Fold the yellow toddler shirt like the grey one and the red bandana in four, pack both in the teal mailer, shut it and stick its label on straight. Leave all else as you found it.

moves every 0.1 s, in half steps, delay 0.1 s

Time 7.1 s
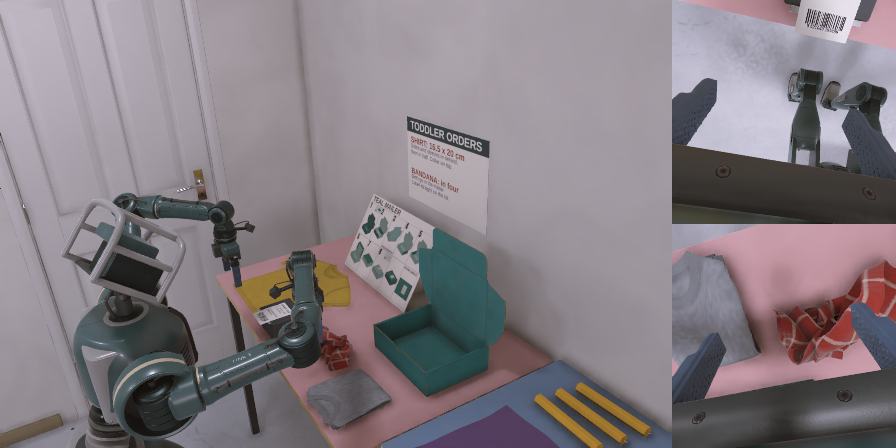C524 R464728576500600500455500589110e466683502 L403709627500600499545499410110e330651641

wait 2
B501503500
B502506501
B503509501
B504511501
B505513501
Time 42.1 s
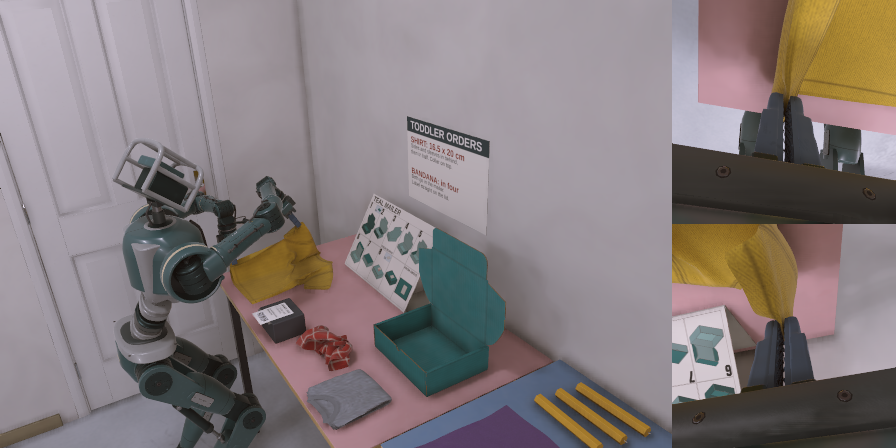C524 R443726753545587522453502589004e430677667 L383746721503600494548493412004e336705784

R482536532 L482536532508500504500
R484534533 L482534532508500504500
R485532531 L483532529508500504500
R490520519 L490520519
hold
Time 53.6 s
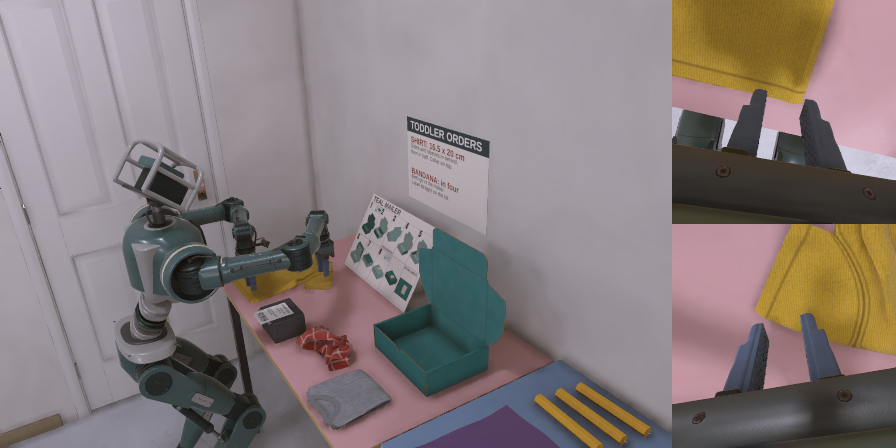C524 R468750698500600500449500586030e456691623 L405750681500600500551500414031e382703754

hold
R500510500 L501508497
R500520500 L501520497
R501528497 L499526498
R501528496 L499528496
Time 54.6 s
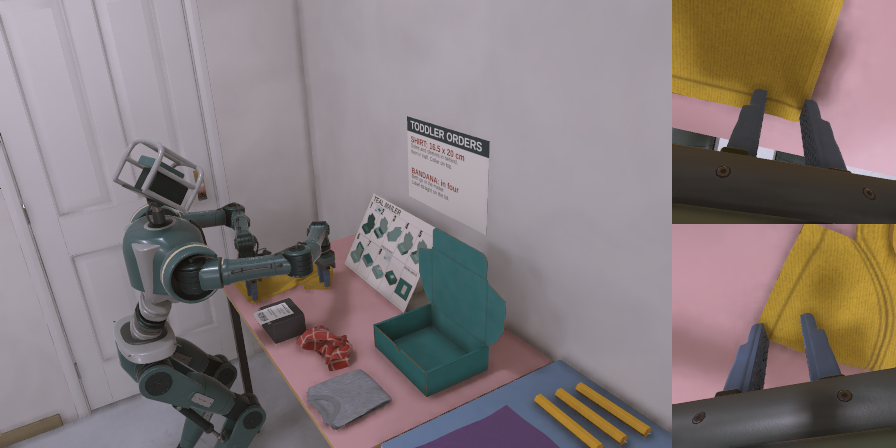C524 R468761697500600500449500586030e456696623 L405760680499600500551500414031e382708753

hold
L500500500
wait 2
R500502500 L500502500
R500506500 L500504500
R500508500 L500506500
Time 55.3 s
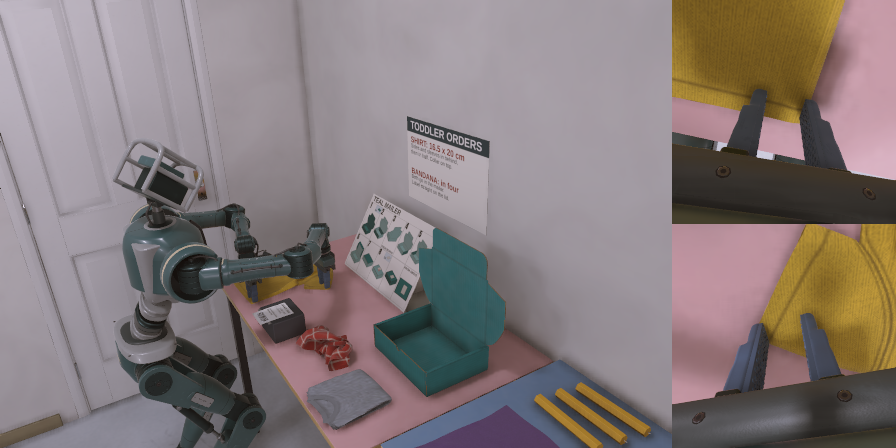C524 R468762696500600500449500586030e456697623 L404761680499600500551500414031e382709752

R500508500 L500506500500500500497
R500508500 L500506500
R500508500500502500495 L500506500500500500493
L501506502
R500510500500500500491 L499506503500500500497
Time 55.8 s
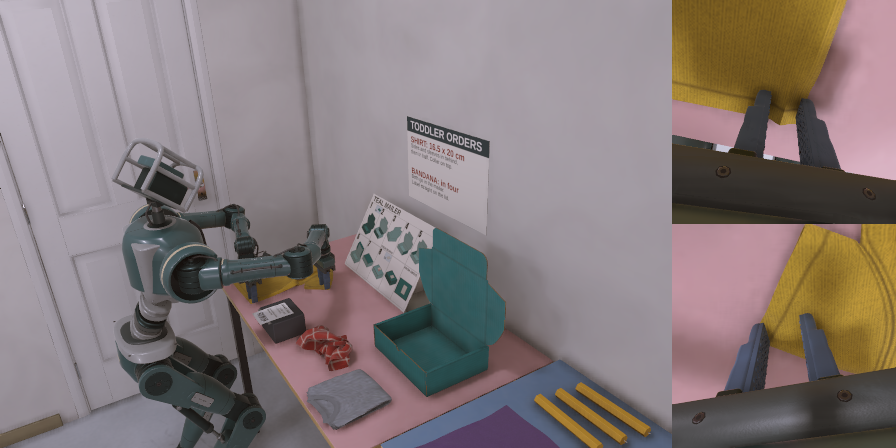C524 R468763696500600500450500587025e456697623 L404762680500600500551500414024e382710752

R500508500 L499506504
R500508500501500502497 L499506504500500500496
L498506505
R500508500500500500497 L497506503500500500496
L498504505
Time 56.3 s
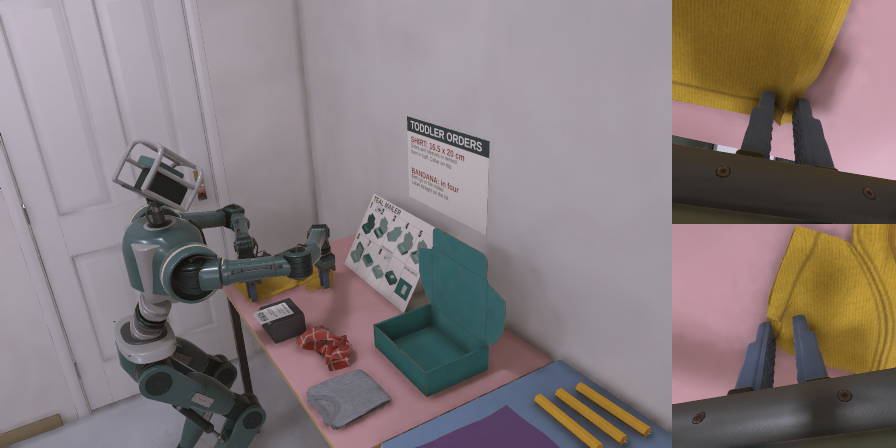C524 R468763696500600501450500586015e456697623 L404762680500600500551500414014e382710753

R500508500498500501496 L498506505500500500496
hold
R500508500501500502497 L499504503501500502497
L498506505
R499508498500500500497
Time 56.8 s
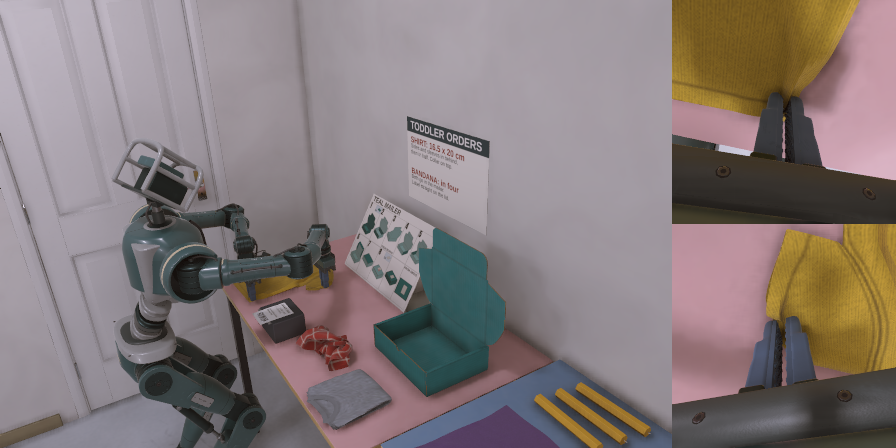C524 R468763697500600500450500586006e456697623 L404762681500600500551500414005e381710754

L498504505
L498506505
L498506505500500500495
L498506505
hold
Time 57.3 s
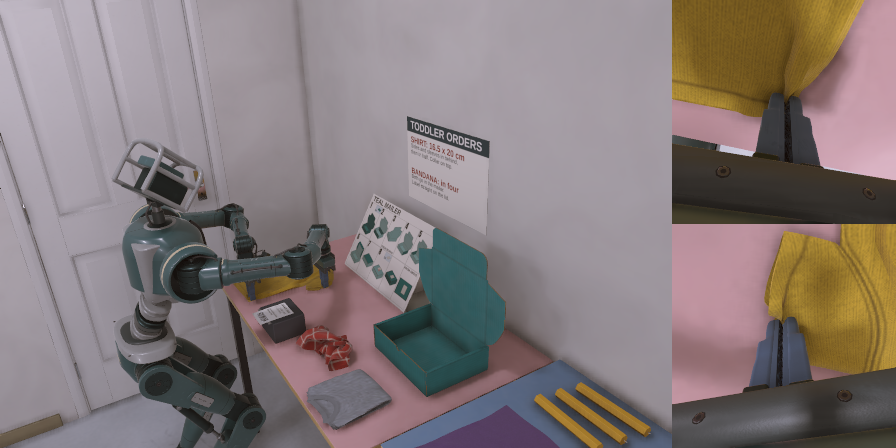C524 R468763696500600500450500586002e456697623 L403762682500600500551500414003e381710754

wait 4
R500496500 L499502503
R498484501 L499498503
R498472505 L498494505
R496466506 L498490505
R494466508 L497488503
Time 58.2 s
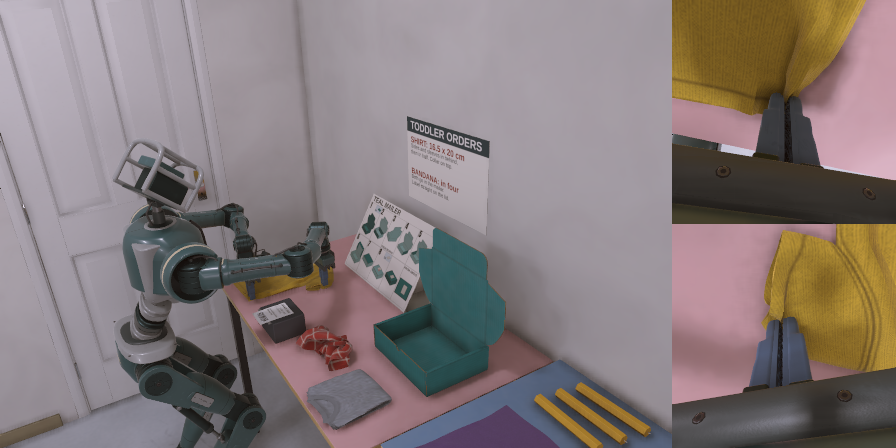C524 R468759697500600500450500586002e456695623 L403761683500600500551500414003e380709755

R495466510 L497488503
R494464513 L498488505
R493464515 L498488505497500499500
R490462520499500498500 L496486508493500498500
R486458526501500497500 L494486508490502495500
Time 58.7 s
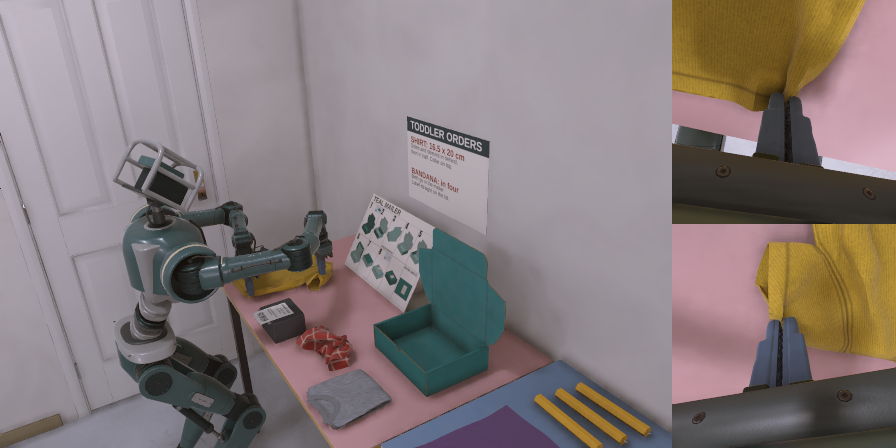C524 R466749700500600500450500586002e455690627 L402758684500600499551499414003e379708758

R482458532503502497500 L493486511489502493500
R481462536502502495500 L493486511489502493500
R479470542502502495500 L494490513487502494500
R479476543502502493500 L492492513487502494500
R476482547499502492500 L491492516487502494500
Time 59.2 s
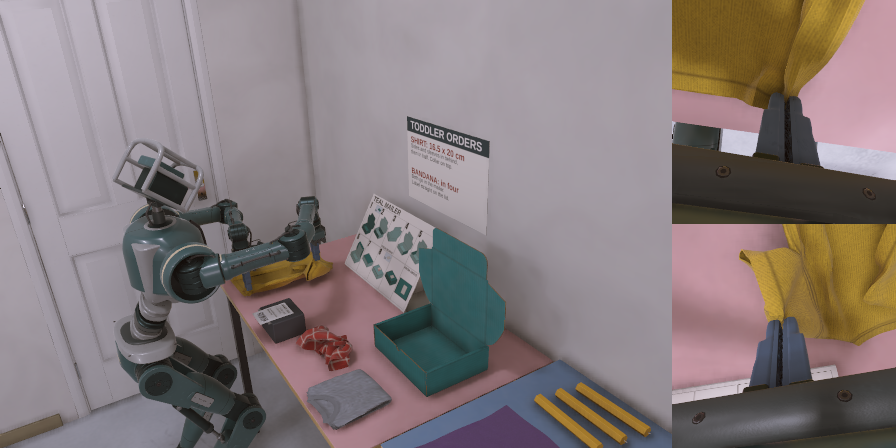C524 R462740709504600502451500587002e453686633 L401754687505599489549488414003e373708764

R474486552499502492500 L490494519485502493500
R473490554501502491500 L490496519485502493500
R473494554500502489500 L490496519485504493500
R474500552499502490500 L489498517485502493500
R475506549497502492500 L489502517485500493500
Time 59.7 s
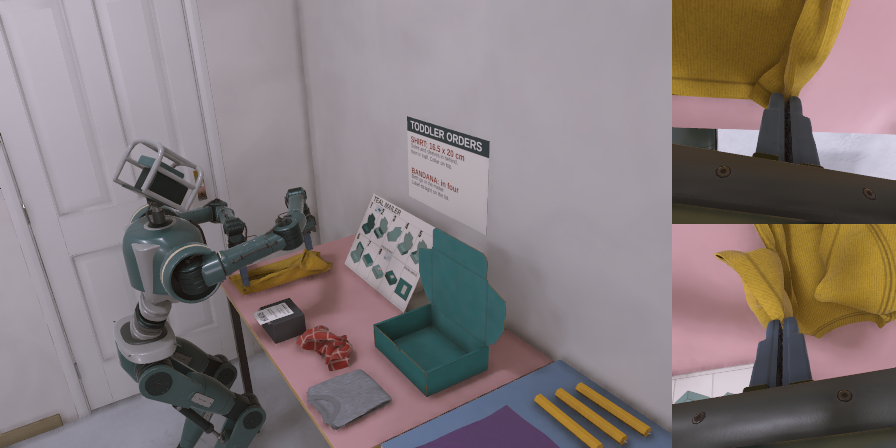C524 R454736724514599501453505588002e445683650 L398752692512596474545471415003e357712775

R476518547498500494500 L491506516487500492500
R476528547498500494500 L493508515487500492500
R477534544498500494500 L493510515485500493500
R480536539 L492510513485500495500
R487536528499498496500 L493510511489500493500
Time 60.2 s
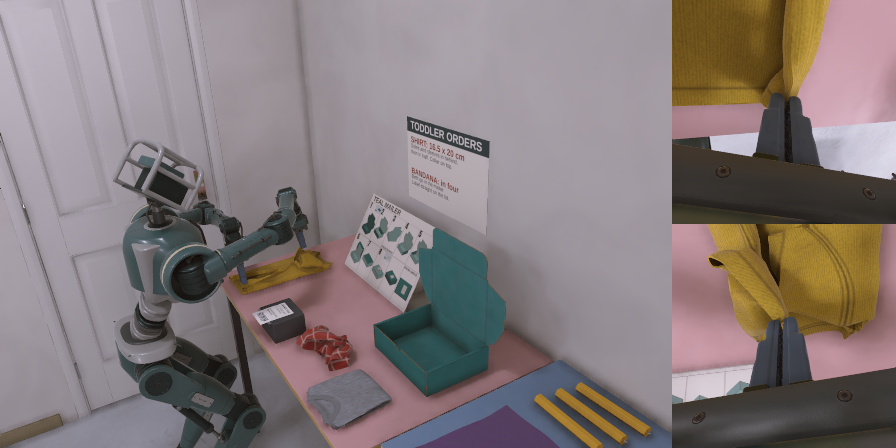C524 R448741736518598499454510588002e437686661 L395754696518591462543458420003e344715780

R489534523497498497500 L496510508491500493500
R490532520 L496508508490500495500
R491532518497500499500 L496508508490500497500
R495532515 L498508505492500496500
R494530513499500498500 L499508503492500496500
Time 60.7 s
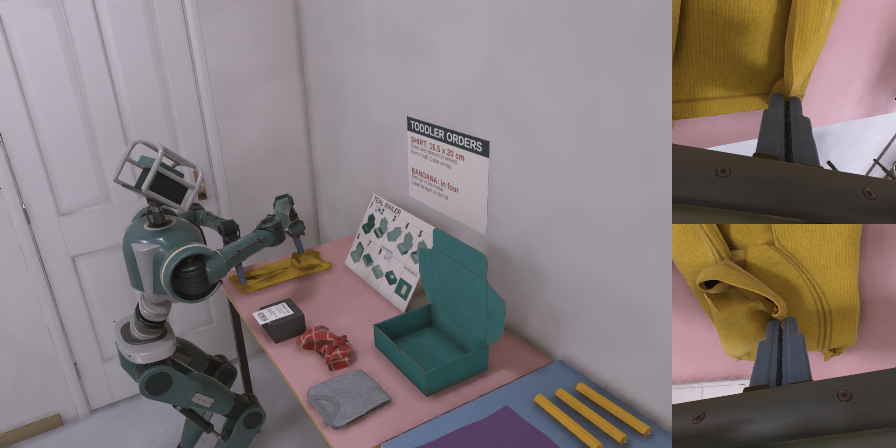C524 R445751742520598497454513588002e430691669 L394757699523586454540448424003e333717782

R496528508499500498500 L499508503492500496500
R498526505497500499500 L498506501495500498500
R499516503 L500504500497500499500
L500502500
R500500500
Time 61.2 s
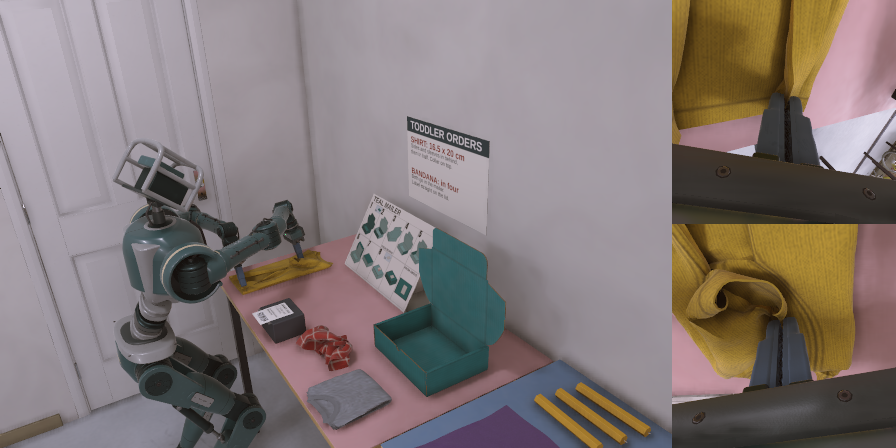C524 R444758745521598495454515588002e426695673 L394758699525582449539443427003e329718782

hold
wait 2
R497500503502500499507 L500500500500500500510
R496500506504500501511 L499500503503500501500
R498500507504500501500 L498500505505500502500
R498500507504500501507 L498500505505500502506
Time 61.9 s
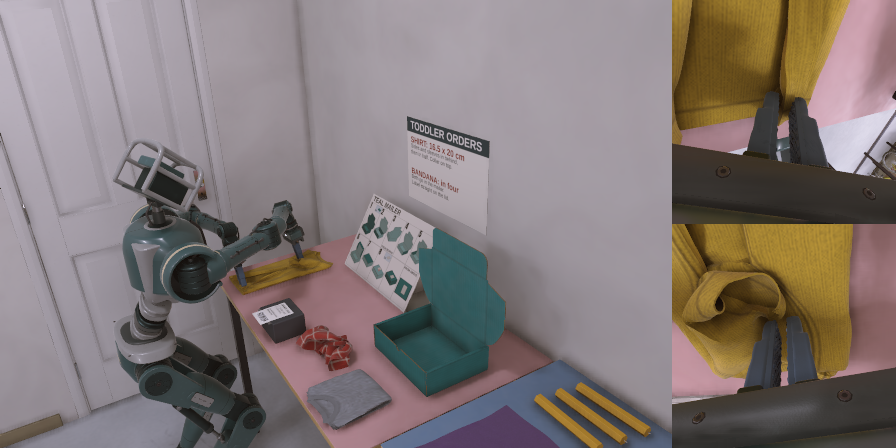C524 R443758745521598497454513588013e427695672 L394758699524583450539445427013e329718782

R498500507504500501500 L497498503505500502500
R498500505506500500507 L497498503505500502507
R498500505506500500500 L498500505505500502500
R499500504504500501506 L498500505505500502506
R498500505504500501500 L498498507505500502500
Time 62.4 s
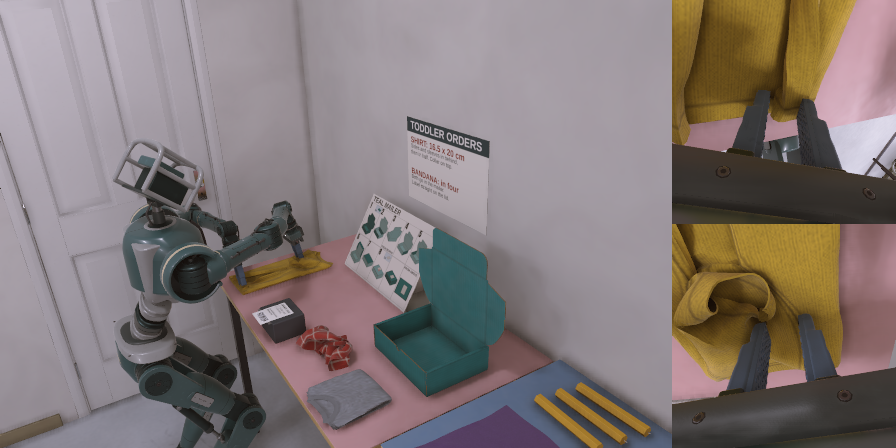C524 R443758747521598501454509588026e428695671 L393758701523586454540449424026e330717782

R497500503504500501500 L498498507506502504500
R499496503504500501500 L496496508508502504500
R499492504505500502500 L496492508510500505500
R499488504505500502500 L494486508513500506500
R499484503505500502500 L494484508513500506500
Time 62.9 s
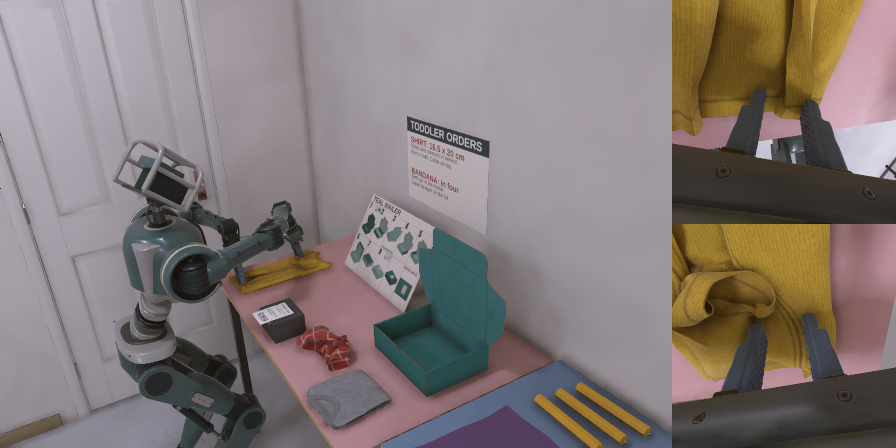C524 R442757748520598506454504589032e429695670 L392757703519590460542456421032e333715782

R498480501 L496482508513500506500
R500480500503500503497 L498480505513500506500
R502482495501500504500 L501480502510500505500
R504482488498500505496 L503482501510500505500
R504480482498500507500 L503482501510500505500
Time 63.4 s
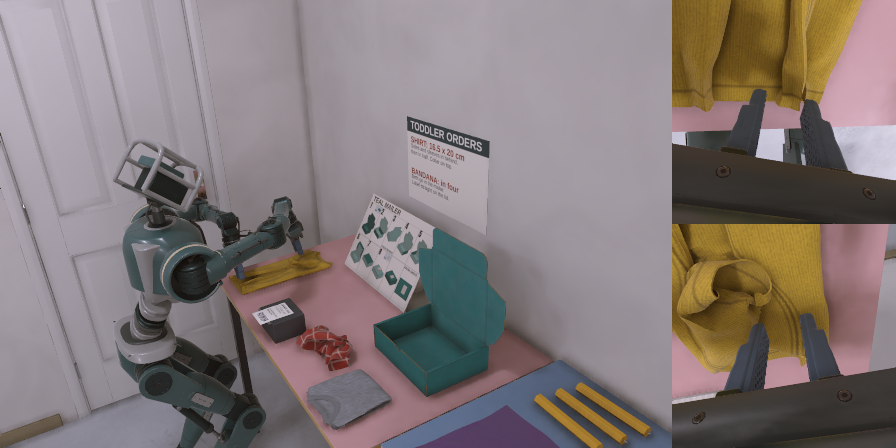C524 R442751748517598508454501589025e432692668 L391752704514595471544468416032e342710781

R508480474498500507496 L503480501510500505500e528476496
R513482466496500506500 L505480502510500505500
R514482461496500506496 L505480502508500506500
R514480457498500505500 L505480502508500506500
R514480457498500505500 L505480502510500505500
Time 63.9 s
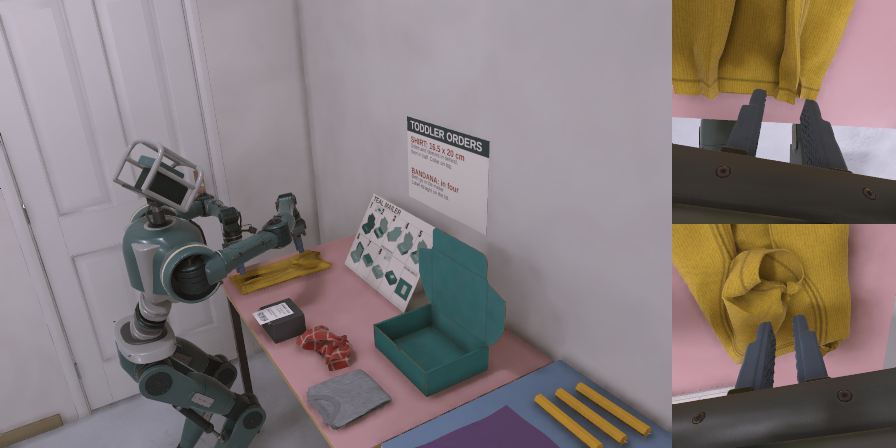C524 R445746739512599506454500589017e440689659 L392746705509598480545478413032e350704779

R509488471 L504486501
R503498490499500503500
hold
hold
R510508486500500500495 L499500504501510497503
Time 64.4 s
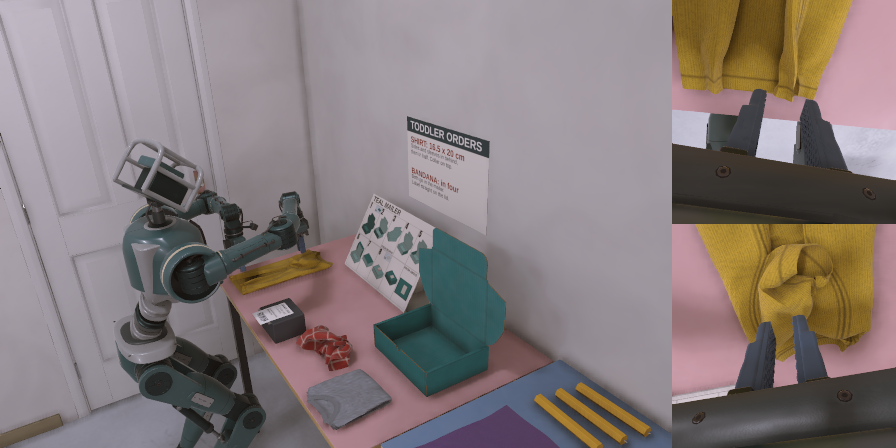C524 R447744734509599505454500589017e442688656 L393744705508598484545482413032e352703779

R518516472500500500492 L497498510501520497500
R521520469 L495496510501524497500
R517520475 L493496511502526495500
R514520480 L494498513502526495500
R510520486499500498492 L494498513503526497500
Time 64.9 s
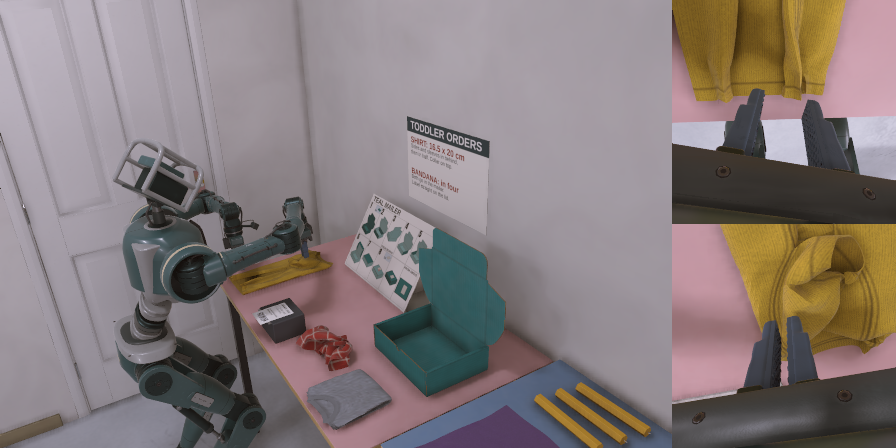C524 R451748728509599505454500589008e446690650 L392743707508598484529483406035e350703780

R507520491 L494498513503526497500
R503522497 L495500515503528497500
R500524500501500497500 L493500517503530497500
R499524503 L493500517503530497500
R499520504501500497500 L491500516505532496500
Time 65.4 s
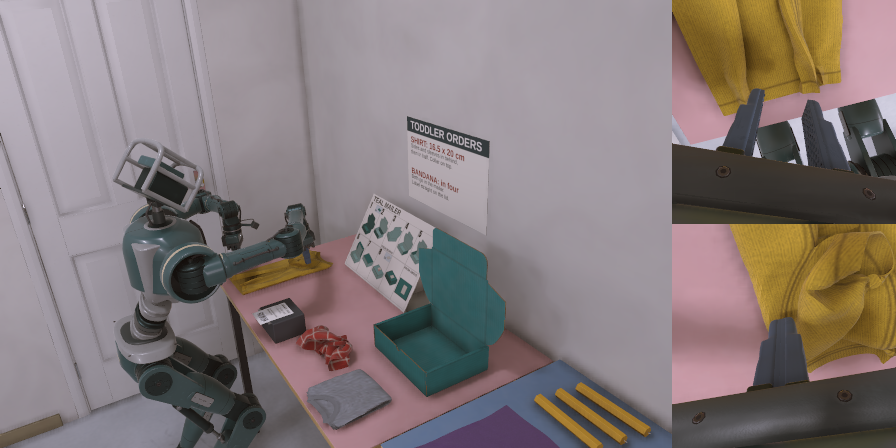C524 R452754726511599505454501589000e447693649 L390743712507599485500485401035e344703782

R500516506501500497500 L493500515504532494500
R497510510503500497500 L493500515502528495500
R493506515505500496500 L493502515501526497500
R490504520505500496500 L493504515501524497500
R488504526505500496500 L493504515503524497500
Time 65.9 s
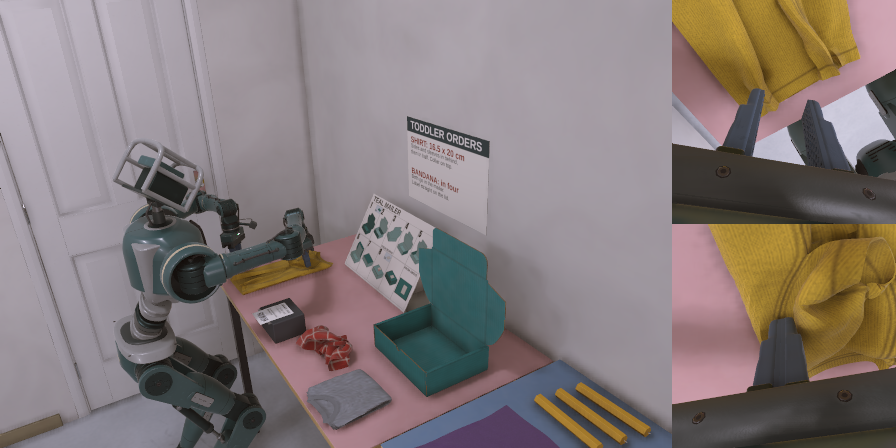C524 R451758729514599508454499589000e446694651 L388743716507599486472488405035e339703783

R487504530505500496500 L493504515503524497500
R486502533505500496500 L493504515501524497500
R486502533505502496500 L494504513501522497500
R483502531505500496500 L493504511501522497500
R483500531505500496500 L495502510503520497500
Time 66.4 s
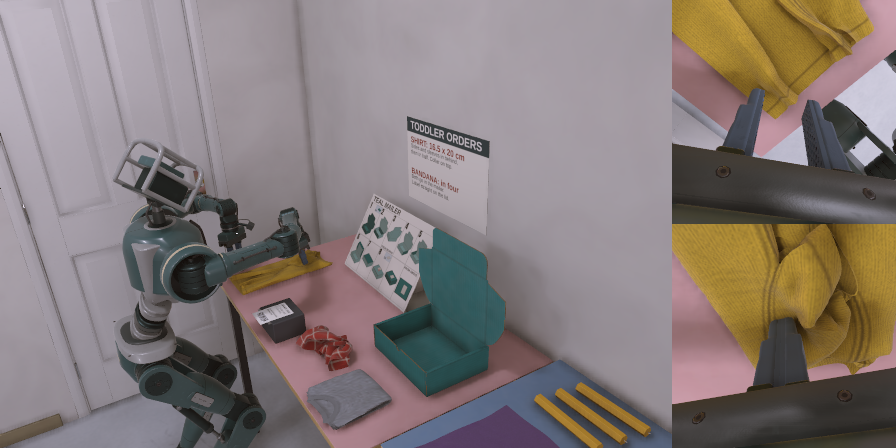C524 R448758737517598512454497589000e443695656 L386744720507599486453490412035e335703784

R483500536507500495500 L495502510503520497500
R482502538507500495500 L495504510501520497500e484494503
R482502538508500497500 L495504510501518497500
R482500534508500497500 L495502510504518499500
R485500531507500495500 L496504508504518499500
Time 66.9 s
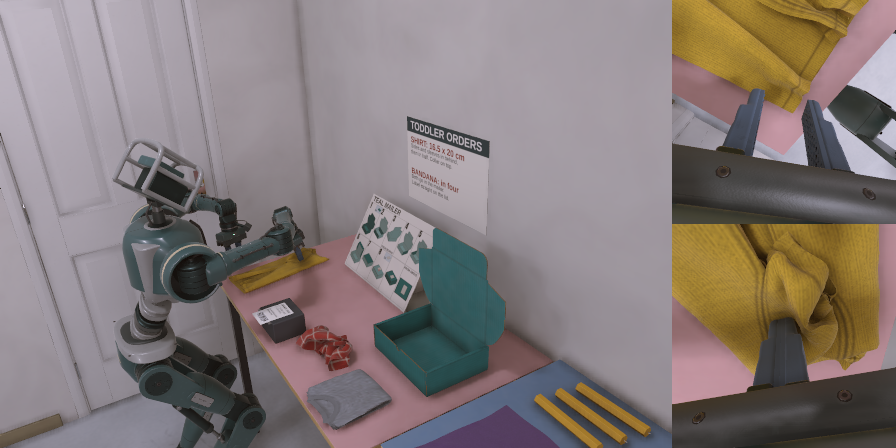C524 R443759746520596517454494589000e437696662 L385745722507599486437494423035e331703785

R489500523505500496500 L496504508501518497500
R494498513506502498510 L496504508501520497500
R494492506507508502507 L496504506501520497500
R496484499506514504509 L496506506501520497500
R492472496505516507500 L498506505501522497500
